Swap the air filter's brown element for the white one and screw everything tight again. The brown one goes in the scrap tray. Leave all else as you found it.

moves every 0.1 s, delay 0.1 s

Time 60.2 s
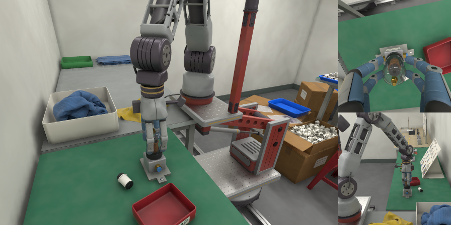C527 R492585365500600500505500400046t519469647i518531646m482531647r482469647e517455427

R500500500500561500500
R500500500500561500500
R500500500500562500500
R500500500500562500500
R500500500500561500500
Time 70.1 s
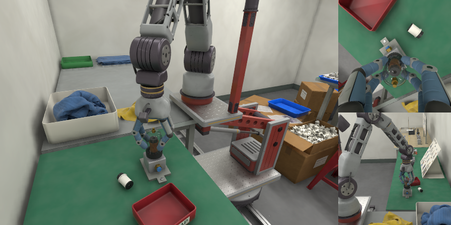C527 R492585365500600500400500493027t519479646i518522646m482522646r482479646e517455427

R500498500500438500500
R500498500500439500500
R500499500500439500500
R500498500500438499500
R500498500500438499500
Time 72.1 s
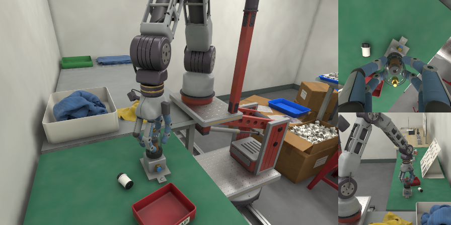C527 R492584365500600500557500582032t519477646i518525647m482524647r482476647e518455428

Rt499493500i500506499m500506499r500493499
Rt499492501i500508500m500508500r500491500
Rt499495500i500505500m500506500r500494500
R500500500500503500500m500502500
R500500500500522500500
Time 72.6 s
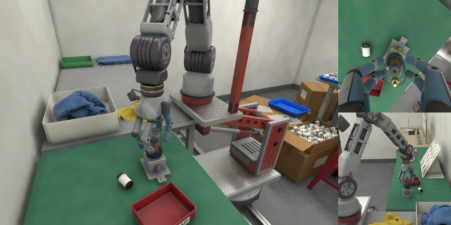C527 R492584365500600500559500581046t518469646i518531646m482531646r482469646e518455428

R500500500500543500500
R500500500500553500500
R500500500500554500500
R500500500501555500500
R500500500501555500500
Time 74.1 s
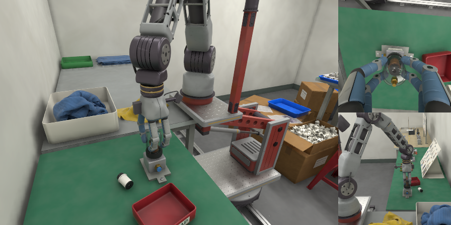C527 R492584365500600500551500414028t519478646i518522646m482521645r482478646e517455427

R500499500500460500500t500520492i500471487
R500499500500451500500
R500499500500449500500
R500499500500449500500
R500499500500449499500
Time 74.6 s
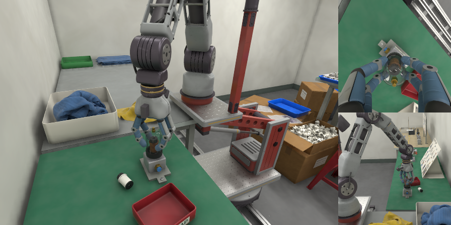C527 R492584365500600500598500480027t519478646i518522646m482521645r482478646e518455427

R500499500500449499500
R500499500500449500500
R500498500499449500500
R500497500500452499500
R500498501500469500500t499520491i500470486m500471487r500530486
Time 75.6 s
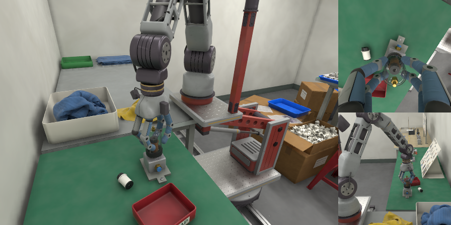C527 R492583365500600500568500573027t519478645i518522646m482521645r482478645e518454428

R500475500
R500465500
R500461501500503500500
R501465507500516500500
R502475513500532500500t499522490i501467484m501468485r501533484
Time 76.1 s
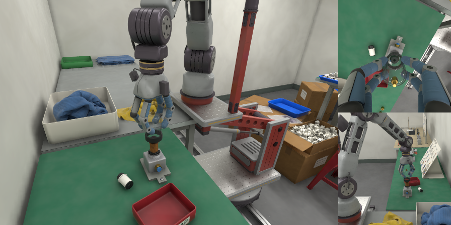C527 R492566366500600500575500567027t519478645i518522646m482521645r482478645e522449438

R503487517500546500500t499525488i501463480m501464482r501536481
R504496519501553500500t499528486i501460477m501461478r501540477
R504500520501556500500i501460477m501461478r501540478
R504502520500557500500i501460477m501461478r501539478
R504501521500558500500i501460477m501461478r501539478
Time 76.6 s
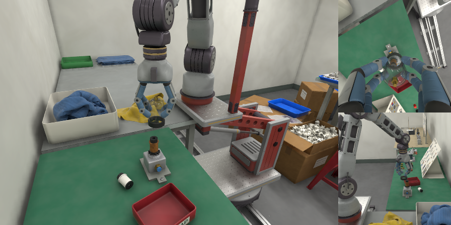C527 R494563376500600500598500479027t519479645i518521645m482521645r482479645e525445447

R504502521500558500500
R504501521501558500500
R504502521501557500500
R504502520500557500500
R504503520500556501500
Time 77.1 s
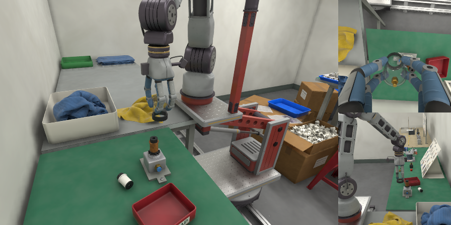C527 R496564387500600500530500405027t519479645i518521645m482521645r482479645e527443455

R503511518500550500500
R502522515500541500500
R501538509501524500500
R501549503501509500500
R500550500t499525488i501462480m501464481r501536481
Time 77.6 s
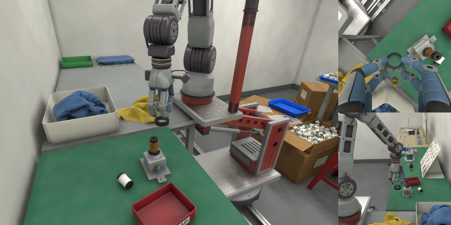C527 R497579393500600501471501404027t519479645i518521645m482521645r482479645e524445449

R501539500t499526488i501461479m501463480r501537480
R500522500t499528486i501460476m501461478r501539478
R500507500i501460476m501461478r501539478
Rt499525488i501462480m501464481r501536481
Rt499519493i501471487m501472488r501528488
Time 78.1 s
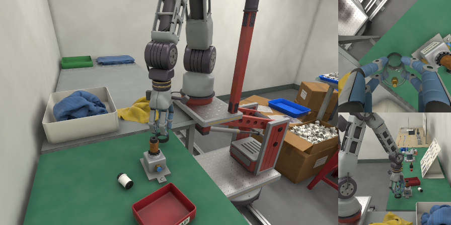C527 R497590393500600501471501404027t519479645i518521645m482521645r482479645e520449440

R500502500i501471487m501472488r501528488
R500511500499500500500i501471487m501472488r501528488
R500519500t499519492i501471487m501472488r501528488
R500519500i501471487m501473488r501528488
R500513500i501471487m501473488r501528487
R500506500i501471487m501473488r501528487
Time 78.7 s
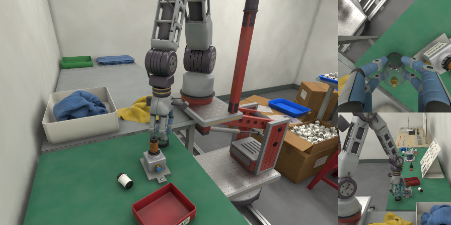C527 R497596393500600500471500404027t519478645i518521645m482521645r482478645e517451435

R500502500i501471487m501473488r501528487
Ri501471487m501473488r501528487
Ri501471487m501473488r501528488
Rt500516494i501476490m501477491r501524491
Rt500506499i500491498m500492498r500508498
Rt500499500i500500501m500500501r500500501
Ri500501500m500501500r500499500
hold
Rt500500499i500500499m500501499r500500499
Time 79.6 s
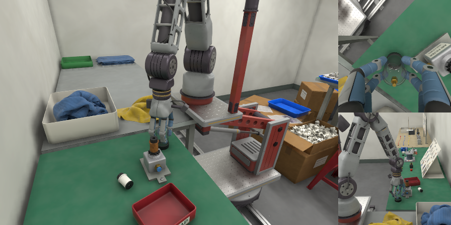C527 R497598393500600500471500404032t519476646i518524646m482523646r482476646e517452434

Rt500497500i500502500m500502500r500498500
R500497500t500492500i500508500m500508500r500492500
R500492500t499488500i500512500m500511500r500489500
R500485500t500492501i500510501m500509501
R500478500t500497501i500505501r500496501
R500469500i500501501m500501501
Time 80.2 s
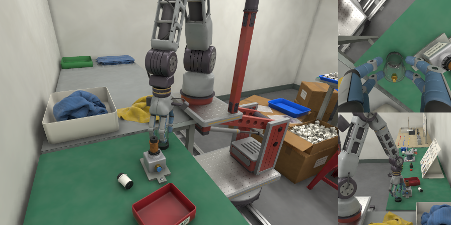C527 R497594393500600500471500404053t518465646i518534646m482534646r482466646e519449439

R500464499500502500500i500499500
R500466495500514500500
R500474489501528500500t500502500i500498500m500498500r500502500
R500485486501540500500t500505500i500495500m500495500r500505500
R499493484500548500500i500495500m500495500r500506500
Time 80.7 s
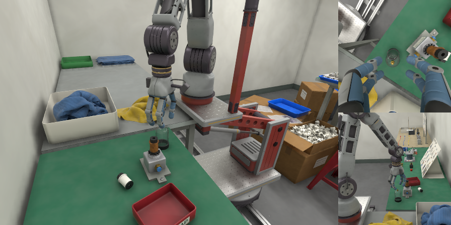C527 R497578390500600500446500416051t519467647i518534647m482533647r482467647e524445448

R499498483500552500500t500505500i500495500m500495500r500506500
R500499482500554500500t500501500i500499500m500499500r500502500
R500499482500554501500t500508498i500489497m500489497r500511497
R499499482500553501500t500501500i500498500m500498500r500502500
R499499482500553500500t500503499i500495499m500495499r500506499
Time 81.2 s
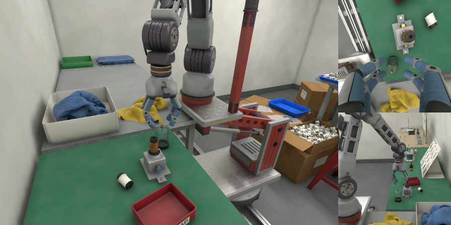C527 R497576381500600500400500495035t519475646i518525646m482525646r482476646e523447442

R500499482500553500500t500499501i500502501m500502501r500497501
R500499482499553500500
R499499483500554500500t500499501
R499499483500554500500
R500499482500553501500
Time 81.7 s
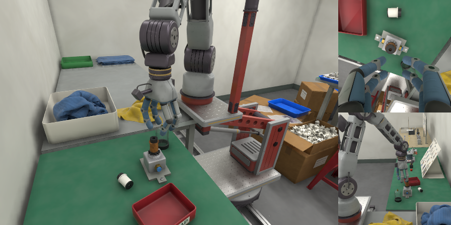C527 R497576372500600500440500580035t519474647i518526646m482525646r482475647e522450437

R500499482500553501500
R500498483500550500500
R499499490500532500500
R499500496
hold
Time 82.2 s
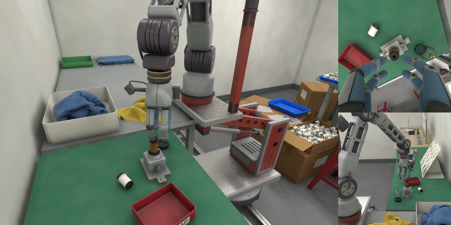C527 R497575364500600500513500599036t519474647i518526646m482525646r482475647e521452432

hold
R500508500
R500517500
R500522500
R501520501
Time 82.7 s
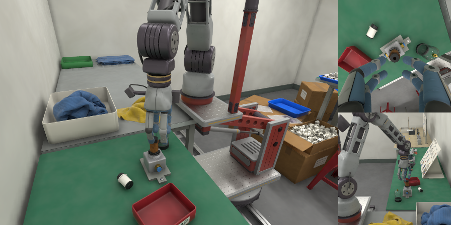C527 R497579364500600500512500599036t519474647i518526646m482525646r482475647e521453430

R500516500
R500512500t500502500i500499500m500499500r500502500
R500507500t500506500i500495500m500495500r500505500
Rt500509500i500492500m500492500r500509500
Rt500506500i500489500m500490500r500507500
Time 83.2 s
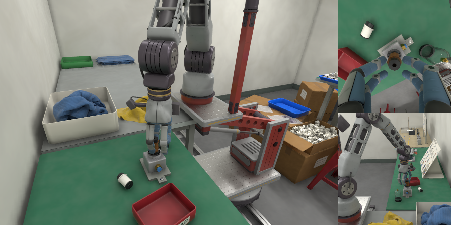C527 R497586364500600500512500599030t519477647i518523646m482523646r482477647e519455426

R500500500500501500500t500506500i500495500m500496500r500505500
Rt500501500i500501500m500495500r500505500
Rt500512496i500486495m500487495r500514495
Rt500521490i500471486m500473487r500527486
Rt500526487i500465481m500470482r500531482
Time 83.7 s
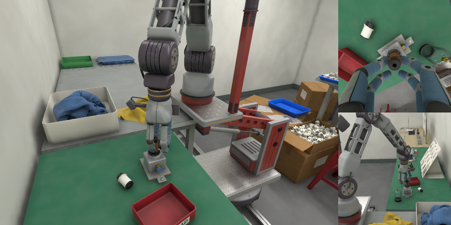C527 R497586364500600500513500599020t519482647i518519647m482514646r482486646e519455426

Rt500522489i500469484m500482489r500519489
Rt500521491i500471486m500484492r500517492
Rt500520491i500473487m500486493r500515493
Rt500519492i500474488m500487494r500514493
R500500501500496500500t500518492i500475489m500488494r500512494
R500500504500475500500t500517493i500476490m500489495r500511495
R499500508500453500500i500477491r500510495
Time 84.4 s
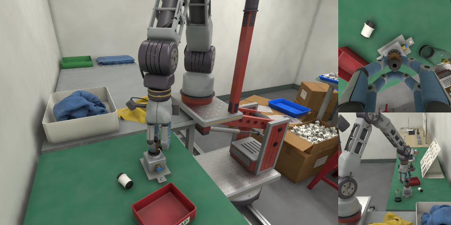C527 R497586365500600500498500600017t519484646i518517646m482506642r482495643e519455426

R497499509500441500500t500516494i500478491m500490495
R495499509500439500500m500490496r500509496
R494500507500438500500t499515494i500480492m500491496
R492500506500438499500t499515494i500481492m500492496r500508496
R491500504500438499500t499514495i500482493m500494497r500506497
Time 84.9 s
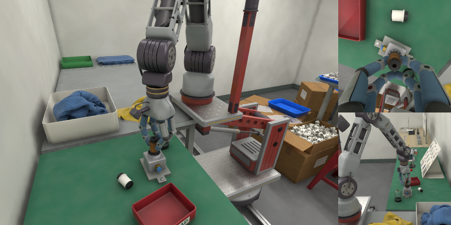C527 R494586369500600500410500544017t519483647i518517646m482506643r482495643e518454429

R491500502500438500500t499513495i500483494m500495498r500505498
R491500500500438500500t500512495i500484494
R491500498500439500500i500485494m500496498r500504498
R491500496500439500500t500511496i500485495
R492500494500438500500i500486495m500497499r500503499
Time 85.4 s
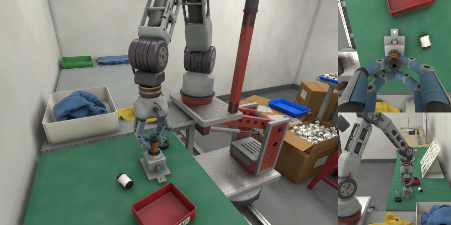C527 R489586368500600500421500438018t519483647i518517647m482507643r482494643e516455428

R494500492500438500500
R496500491500438500500
R498500490500439500500
R500500490500439500500
R502500491500438500500t500510496i500487495m500498499r500502499
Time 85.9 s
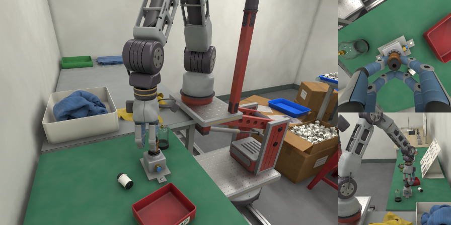C527 R488586364500600500510500401018t519483647i518517647m482507643r482494643e515456426

R504500491500438500500
R506500493500439500500
R508500494500439500500
R509500496500438500500
R509500498500438500500
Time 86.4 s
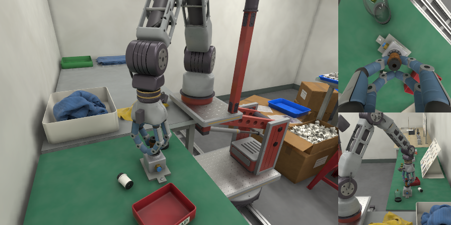C527 R491586360500600500597500478018t519483647i518517646m482507643r482494643e516457424

R509500500500439500500t499511496i501486495m500496498r500504498
R509500502500439500500t499509497i500489496m500497498r500503498
R509499504500438500500t500503499i500496499m500499500r500501500
R507499506500442500500t500499500i500500501m500501500r500499500
R504500504500463500500i500501500
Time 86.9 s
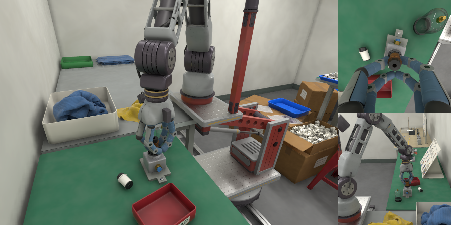C527 R495586362500600500571501570019t519483647i518518647m482507643r482493643e518456425

Rt500499500m500501500r500499500
Rt500499500i500501499m500502500r500498500
Rt500497499i500503499m500503500r500497500
Rt500494499i500507499m500510501r500489501
Rt500493500i500508500m500514503r500485503
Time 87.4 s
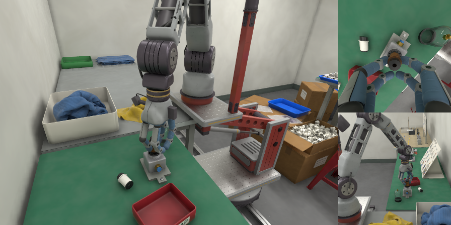C527 R496586362500600499554501584027t519479646i518522646m482511644r482489644e519456425

Ri500505500m500513502r500486502
Rm500509502r500490502
R498500498501515500500m500505501
R496500496501539500500m500503501
R493500495500556500500
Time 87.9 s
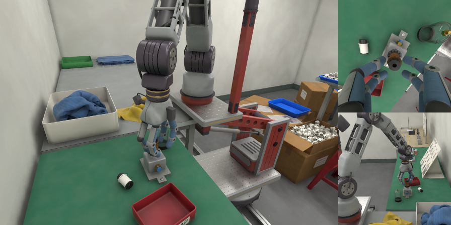C527 R495586361500600500574500567037t519474647i518526646m482525646r482475646e518456424

R491499496499561500500
R491500498500561500500
R491500500500561500500
R491498502500562500500
R491494504500562500500
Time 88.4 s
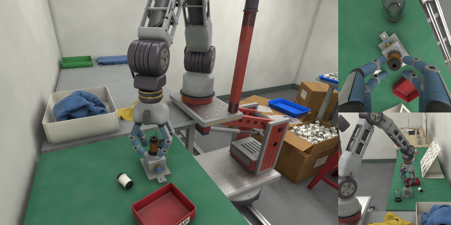C527 R490586361500600500593500463037t519474647i518526646m482525647r482475646e516457424

R493492505500561500500
R494491507500561501500
R496491509500562501500
R498491509500562500500t500501499m500499500
R500494509500561500500t500504499i500497500m500497500r500503500
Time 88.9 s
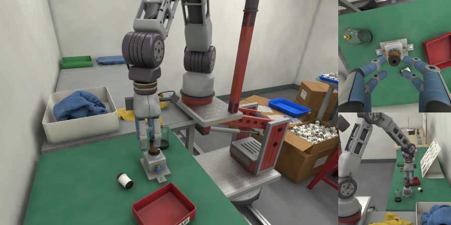C527 R488581364500600500506500400037t519474647i518526646m482525647r482475646e516454429

R502497510500561500500t500504500i500496500
R504500509500561500500t500501500i500499500m500499500r500501500
R506500507500562500500t500506498i500491498m500489497r500510497
R508500505500562500500t500501500i500499500m500499500r500501500
R509499504500561500500t500503499i500496499m500495499r500504499
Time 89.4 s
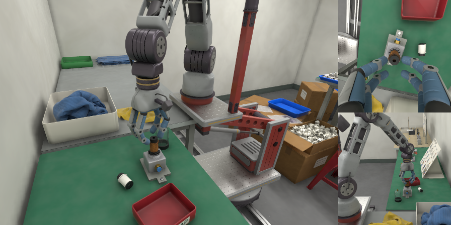C527 R489580368500600500419500442026t519479646i518521646m482519646r482480645e517453431

R509500503500561500500t500498501i500502501m500504501r500497501
R509500500500562500500r500498501
R509500497500562500500
R509500496500561500500
R507500494500561500500
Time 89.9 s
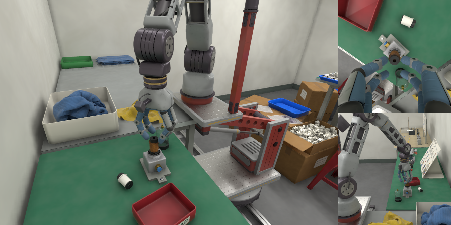C527 R495580368500600500418500557028t519478646i518522646m482521646r482479646e520452432

R506500492500562500500
R504500491500562500500t500503500i500497500m500497500r500504500
R502500491500561500500t500504500i500496500m500496500r500505500
R501501493500546500500t500504500i500496500m500496500
R500500497500522500500t500504500i500496500m500496500r500505500
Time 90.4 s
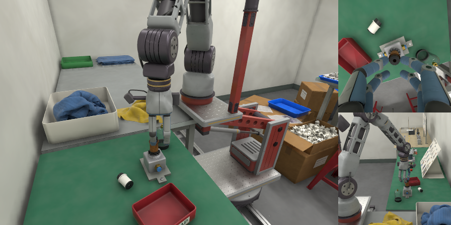C527 R497580364500600500503500600022t519481646i518519646m482519646r482482647e520453430

Rt500504500i500496500m500496500
Rt500507497i500489496m500490496r500510496
Rt500518491i500474487m500475488r500525487
R500500503500484500500t500525486i500464479m500467480r500533479
R500500506500460500500t500523489i500468482m500477487r500523486
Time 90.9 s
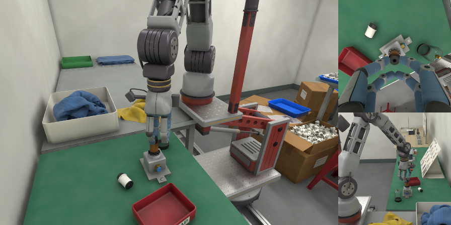C527 R497580364500600500511500599016t519484646i518516646m482506642r482495642e520453430

R498499509500444500500i500468483r500521488
R496499509500440500500i500469484m500480489r500520489
R495499508500439500500t499522490m500481490
R493499506500438500500t499521490i500470485r500519490
R491499505500438500500
